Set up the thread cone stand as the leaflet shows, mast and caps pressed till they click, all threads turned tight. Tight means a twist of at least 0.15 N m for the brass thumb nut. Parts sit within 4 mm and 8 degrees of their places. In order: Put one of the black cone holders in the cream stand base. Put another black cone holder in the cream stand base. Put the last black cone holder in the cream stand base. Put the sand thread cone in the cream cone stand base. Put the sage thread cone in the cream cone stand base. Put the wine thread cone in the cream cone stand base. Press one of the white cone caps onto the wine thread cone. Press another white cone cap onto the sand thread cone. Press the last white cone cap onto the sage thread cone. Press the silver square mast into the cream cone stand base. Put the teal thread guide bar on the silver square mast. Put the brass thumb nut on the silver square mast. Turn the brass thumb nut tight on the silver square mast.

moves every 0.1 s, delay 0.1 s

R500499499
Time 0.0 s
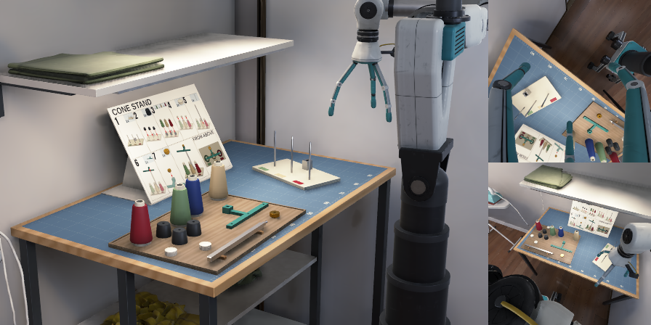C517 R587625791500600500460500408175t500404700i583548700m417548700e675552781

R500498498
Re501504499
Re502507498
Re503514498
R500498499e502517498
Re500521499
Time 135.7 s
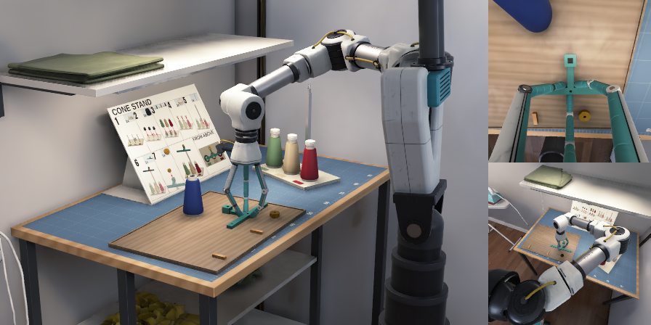C517 R503683740500600499586501551022t500484700i516509700m484510700e569581791

Ri495498500
Ri495498500
Ri495498500
Ri495498500
Ri495498500
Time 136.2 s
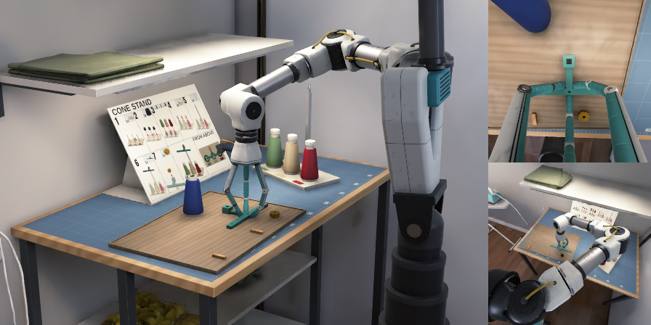C517 R503683740500600500586500551021t500483700i512507700m482510699e569581791

Ri495497500
Ri495497500
Rt500505499i494497498m505497499
R501502498500500500500t500513496i486492494m514492495
Rt500519493i478488490m523487491
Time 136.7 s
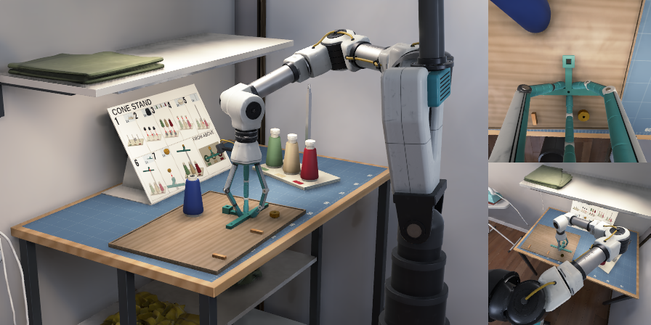C517 R503683740500600500586500551020t500484700i511506700m482510700e569581791

Rt500519492i476486488m525486489
Rt500518493m524487490
Ri477486489
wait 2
R502489501500502500500e503493501
R504477506500504500500
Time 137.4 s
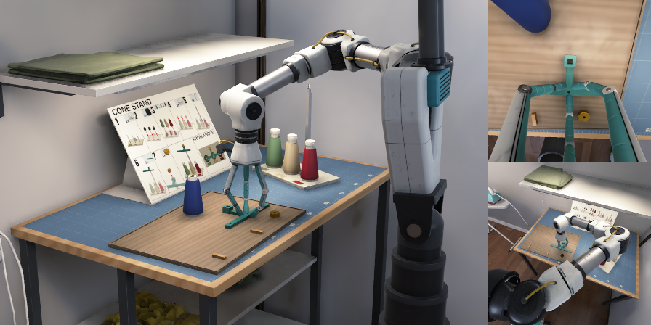C517 R503684740500600500586500551016t500486698i510505699m484509699e569580791

R508463517500511500500t500514495i480488491m520490492
R512456527500518500500t500511496i484490493m517492494
R516456536500523500500
R517459540500526500500
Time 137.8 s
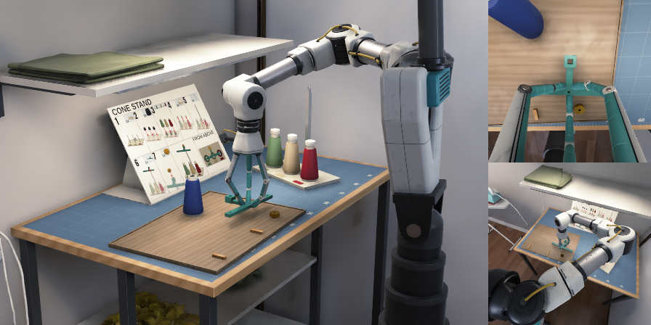C517 R505676744500600500590500543016t500486699i510506699m484509699e574576794

R518462542500526500500
R519464543500527499500
R518465543500527500500e541491509
R518465543500527499500e538491507
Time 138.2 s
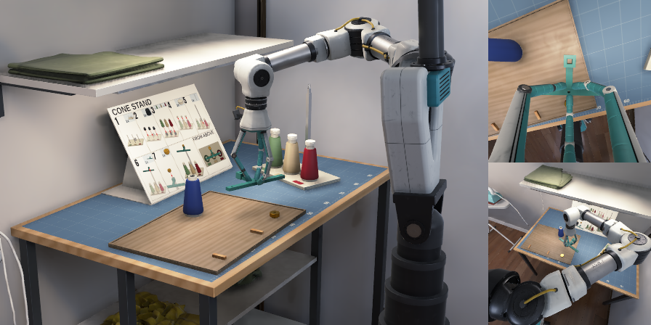C517 R510664757499600500598501517016t500486699i510505699m484509699e587572798

R518465543500527500500e536490505
R518465543500527500500e534492504
R519466543501528500500e534494504
R519466542501528499500
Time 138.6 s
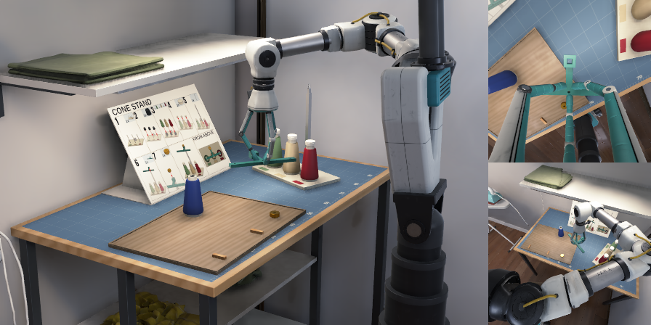C517 R515652772499600499599501485016t500486699i510505699m484509699e601569800

R519466542501527499500
R518465543500527499500
R519465543500527500500
R518465543500527500500
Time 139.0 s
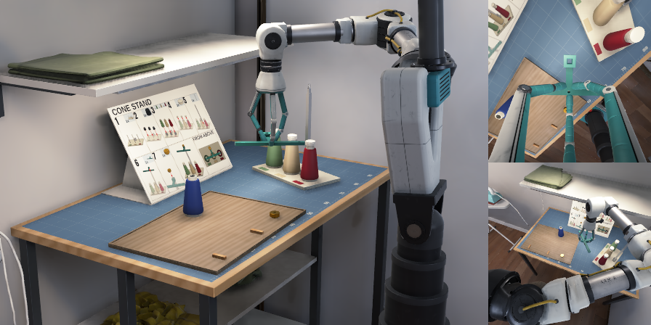C517 R521642786500600500590500457016t500486698i510505699m484509699e610568801

R518465542501527500500
R518465542501527500500
R518465542501527500500
R519465543500528500500
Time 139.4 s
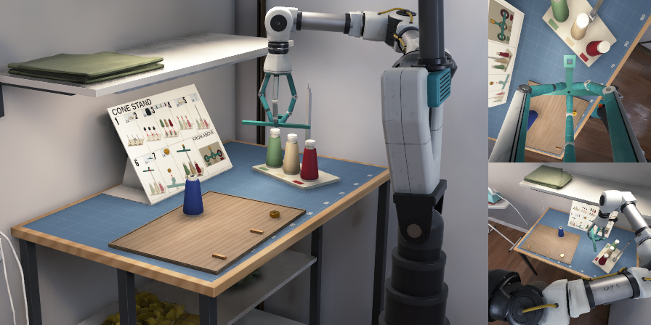C517 R526632800499600500574501433016t500486698i510505699m484509699e616568801

R519465543500528499500e510492498
R519465543500527499500e508491498
R518465542501527499500e505491498
R518465542501527500500
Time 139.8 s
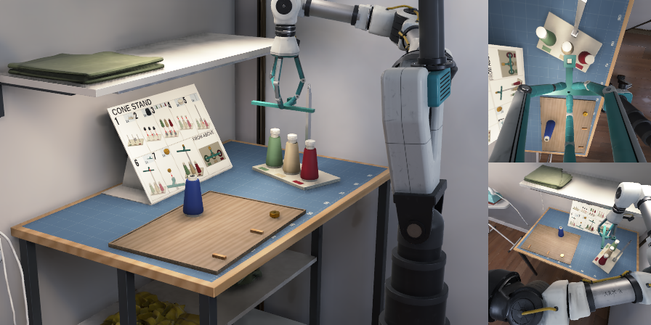C517 R531622813500600500552500415016t500486698i510505699m484509699e619565800

R518467542501527500500
R518470541501526500500
R515479535501522499500
R512489526501518499500t500511497i482491493
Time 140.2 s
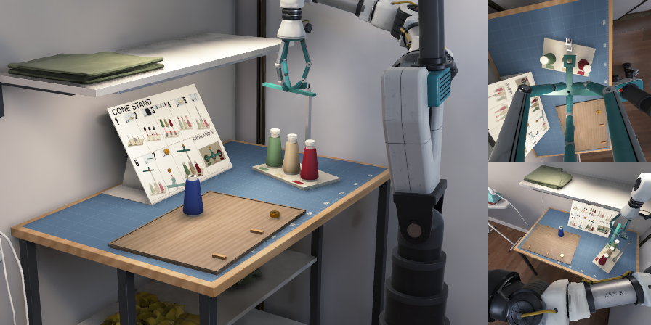C517 R536612827499600500526500403016t500486698i510505699m484509699e619563800

R508496516
hold
hold
hold
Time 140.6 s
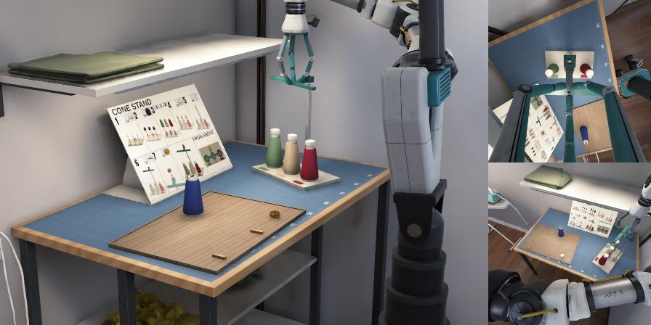C517 R539611833500600500514500401016t500486699i510505699m484509699e618563800

hold
R500501497500498501500
R500504496500496502500
R501507496
R501509497500497501500
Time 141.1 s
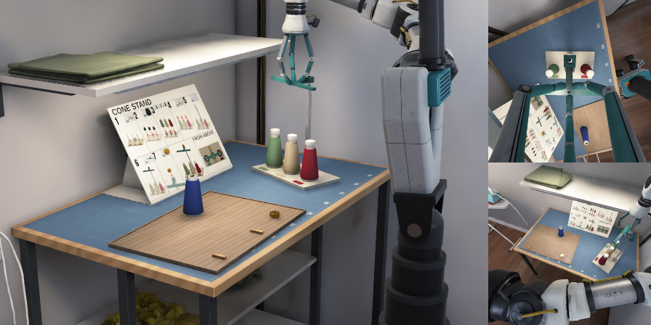C517 R539611833500600501515501401016t500486699i510505699m484509699e619564800

R501509498499498501500
R501509499
R501509499
R501508499499500502500
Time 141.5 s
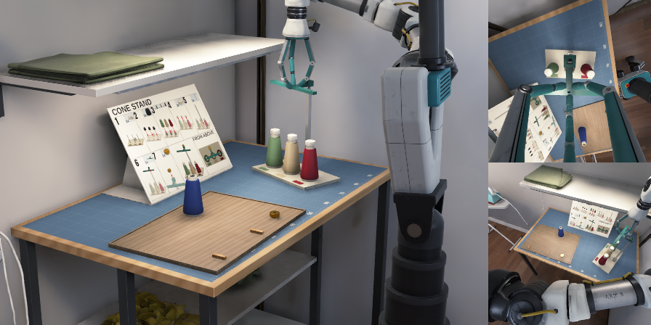C517 R539615832498600500518500402016t500486699i510505699m484509699e620565800

R501507498
R501505499
hold
R500501498
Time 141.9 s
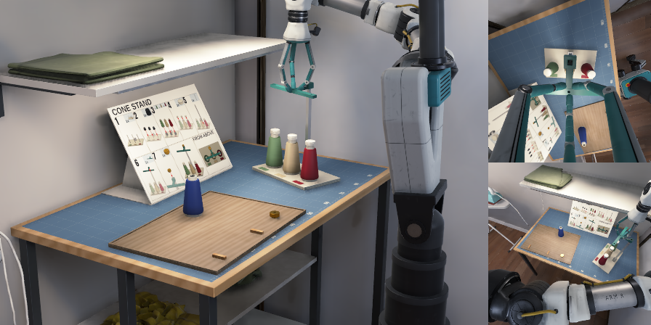C517 R539617832497600499518499402016t500486699i510506699m484509699e621566800

R500500498
hold
Rt500513496i480489491m520491492
Rt500515495i478487490m523489491
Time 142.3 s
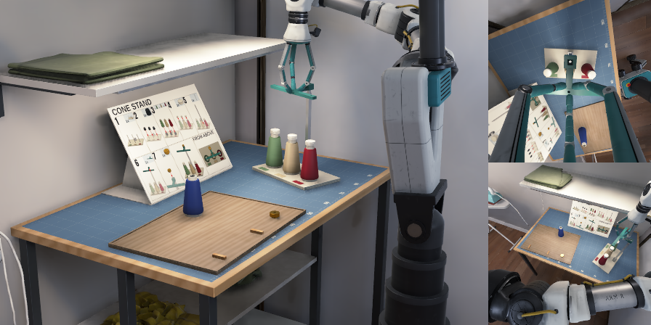C517 R539618833497600499518499402016t500486699i510506699m484509699e622567800

R500498498t500517494i475486488m525488490
R500493498501500499500
R500488497i476487489
R500487497501500498500
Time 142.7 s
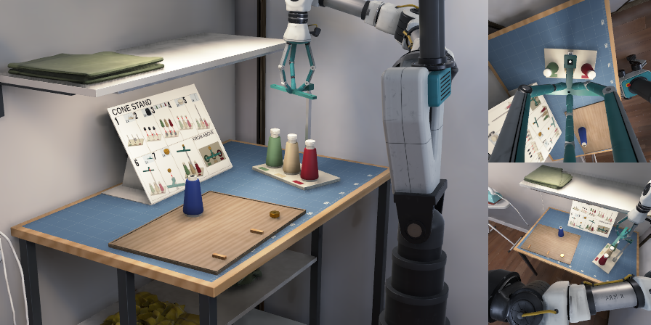C517 R539617833498600499518500402016t500486699i510506699m485509699e621566800

R500490497501500499500t500510497i483490493m517492494
Rt500512496i480489491m519491493
Rt500511497i482490492m517492494
Ri482491492
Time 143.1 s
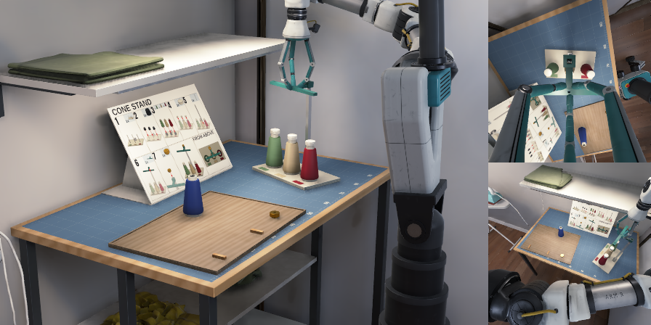C517 R539615832499600500518500402016t500486699i510505699m485509699e620565800

hold
hold
R501499499
R501501499499500501500
R502503499
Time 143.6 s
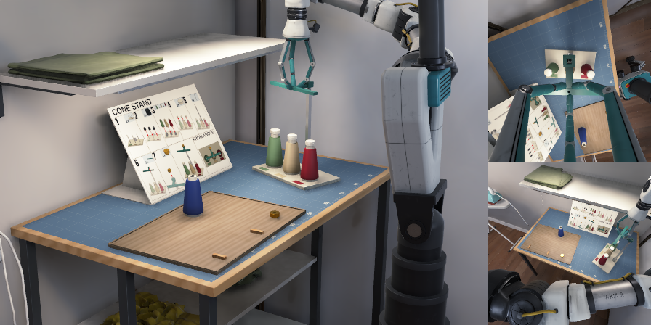C517 R539615832499600500518500402016t500486699i510505699m485509699e620565800

R502505499
R501506499499500501500
R501506499
hold
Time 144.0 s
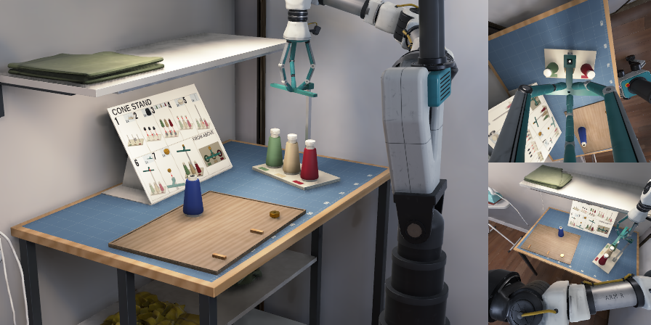C517 R539617832498600499518499402016t500486699i510506699m485509699e621566800

R501502499500500501500
hold
hold
hold
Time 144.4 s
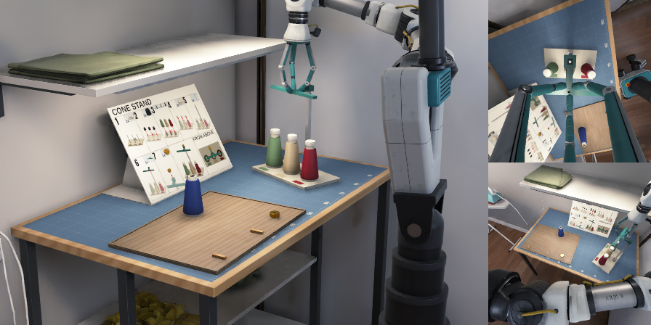C517 R539618833497600499518499402016t500486699i510506699m485509699e622567800

R501500498499500501500
R501502499
R501504499499500502500
R501504499499500502500
hold
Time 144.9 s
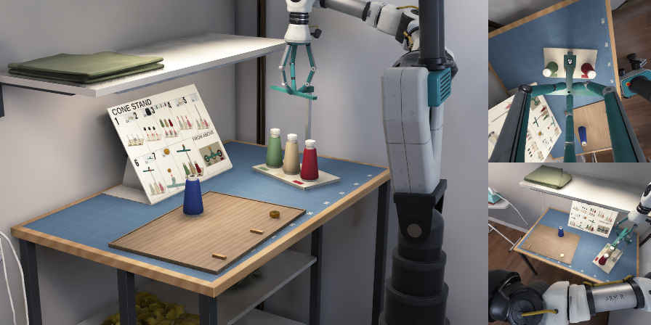C517 R539619833496600498518498402016t500486699i510506699m484509699e623568800

hold
Rm517491493
hold
hold
Rt500505499i491495497m509495497
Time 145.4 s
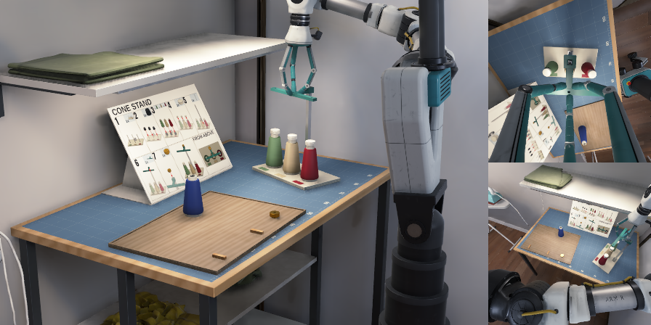C517 R539620833495600497518498402016t500486699i510506699m484509699e623568800

Rt500501500i500500501m501500500
Rt500499500i501501500m499501500
Rt500499500i501501500m499501500
R500497498t500498499i501501499m499501499
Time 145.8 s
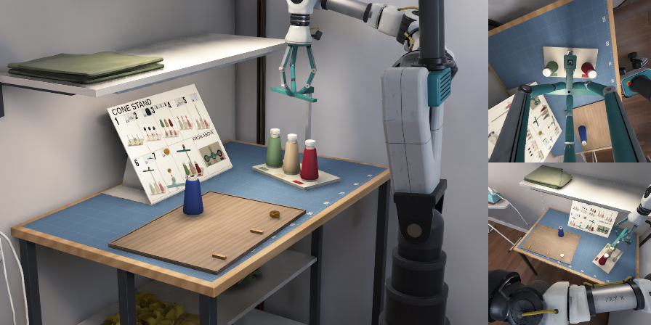C517 R539620833495600497518498402021t500484699i512507700m482510699e623568800

R500494498t500497500i502501500m498501500
R500485496500499500500t500491500i511506500m493504500
R499476491500497500500t500486501i515509500m488506501
R496475476500491500500t500488500m491505500
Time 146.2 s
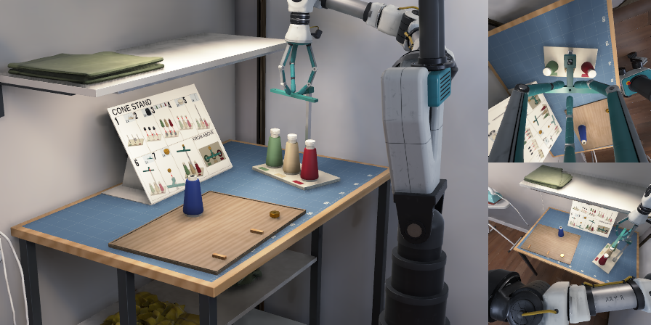C517 R539617832495600497519498402040t500475699i521512700m476514699e623567800

R493481459501485499500m496502500e499493499
R490494444501479499500i502501500m501500500
R488506436501476499500
R488516432501475499500
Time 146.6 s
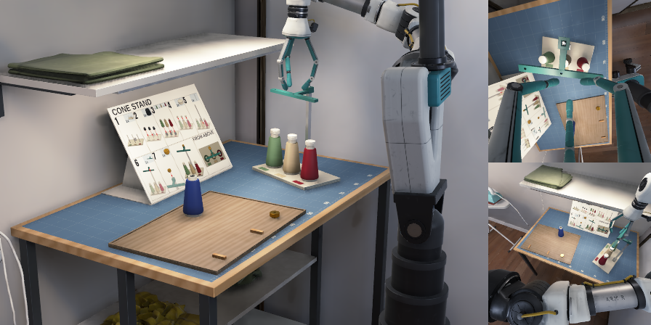C517 R536613818496600497536499407051t500468699i528516699m472516700e623566800

R488523431500475499500
R488529432500475499500
R488534434500475499500
R489539436500476499500e491503501
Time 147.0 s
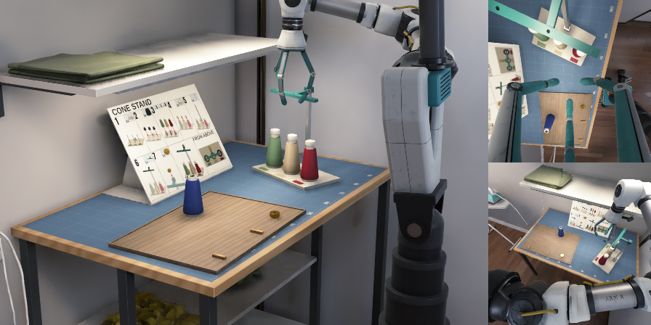C517 R533622798498600498560500420051t500468699i528516699m473516700e621567801

R489541437500477500500
R489544439500478500500
R490545440500478500500
R490548442500479500500
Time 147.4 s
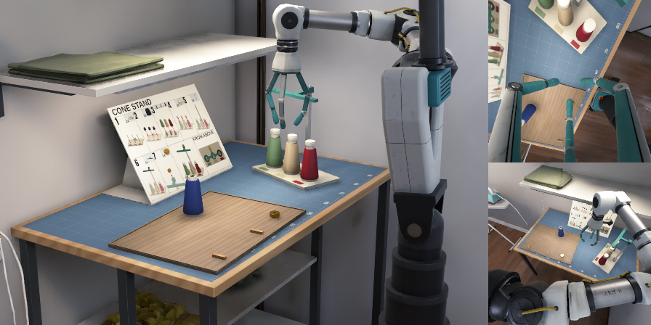C517 R530635780499600498577500436051t500468699i528516699m473516700e616568801

R490549443500479500500
R491550445500480500500
R491551446500480500500e468505500
R491552446500480501500
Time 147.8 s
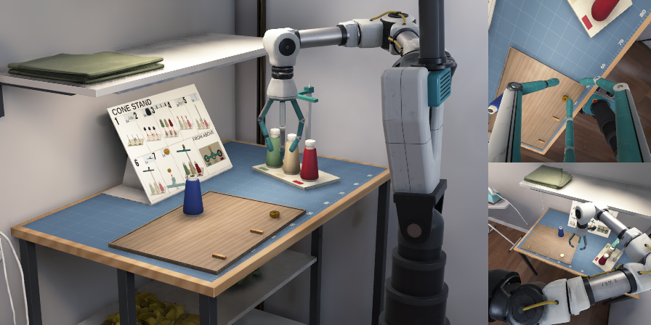C517 R527649765500600499588499452051t500468699i528516699m473516700e609569801

R491552447500480501500
R491553448501481501500
R491551450501482500500
R492545456500484500500
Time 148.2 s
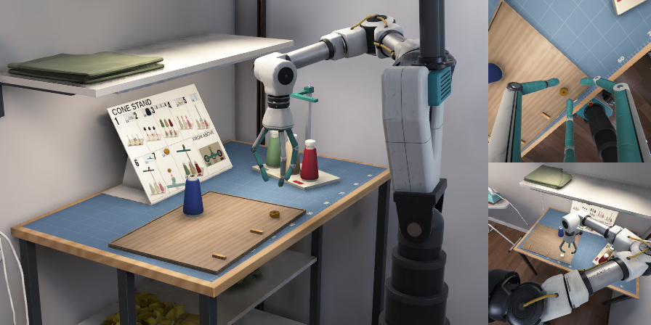C517 R524665749500600500596500471051t500468699i528516699m473516700e596571800

R495536464500487500500
R497523477500491501500
hold
hold
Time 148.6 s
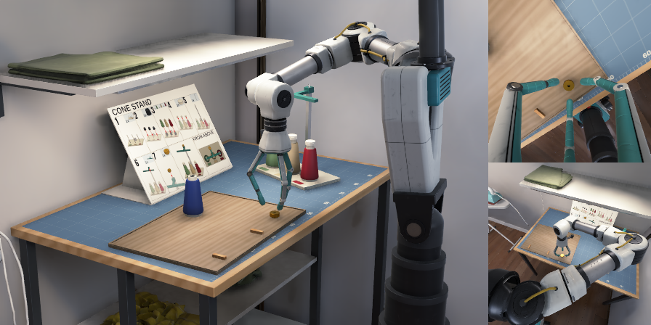C517 R522677739500600500599500485051t500468699i528516699m473516700e583576797

hold
hold
hold
R500506498t500504500i496497500m504497500e499501500
R500513498e498505500
